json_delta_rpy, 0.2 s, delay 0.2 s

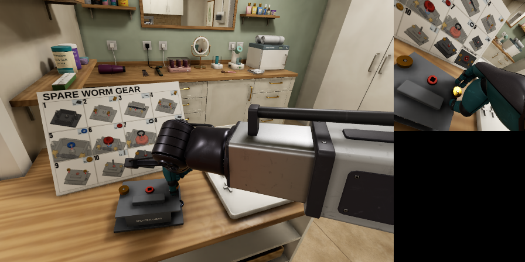R 348 546 909, 0 -1 -100, 99 11 -1, 39, tips 15 20 122, 24 74 123, 6 73 122, -8 29 70, -17 31 62. Base. Camera -37 476 1297, 87 3 -50, 6 -100 4

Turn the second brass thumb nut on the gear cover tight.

{"arm": {"position": {"x": -0.4, "y": 0.1, "z": 0.1}, "rotation": {"roll": -0.2, "pitch": 0.3, "yaw": 21.6}, "grip": 0.40, "ring": {"ring_x": 0.1, "ring_y": 0.3, "ring_z": 1.7}}}
